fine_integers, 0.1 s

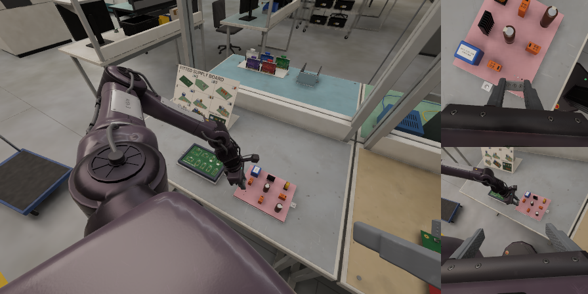R 302 -19 532, 21 64 -74, 83 -52 -22, 110. L 409 307 78, 25 -27 -93, -73 -69 0, 31. Base. Camera 102 63 741, 40 53 -75, 79 -61 0
30213,-1886,53189,-22574,-11331,-6912,11000,40879,30692,7821,27010,-11660,5198,3083,0,0,0

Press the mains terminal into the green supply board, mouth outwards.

30252,-1882,53183,-22575,-11328,-6926,11000,40608,32451,8204,29283,-6816,5662,0,-7,12,1
